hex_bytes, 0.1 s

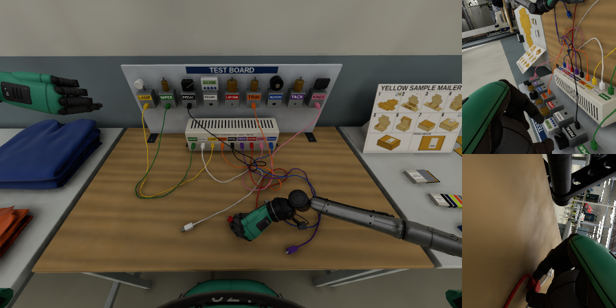R 14 553 214, -66 60 46, -53 7 -85, 7, tips 14 32 124, 16 61 125, 7 45 63, -10 43 56, -22 41 51. L -358 218 382, 27 49 83, -94 -6 34, 12, tips 16 -28 124, 15 -65 126, 6 -43 74, -10 -40 66, -21 -39 59. Base. Head 0 43. Camera 567, 0 73 69, 100 0 0

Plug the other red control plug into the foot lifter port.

800800800800800800E667FF7EC8017F9813801800800800800800800800800800800800800800800800E0A800800800800800800800800800800800800800800800800800800800800
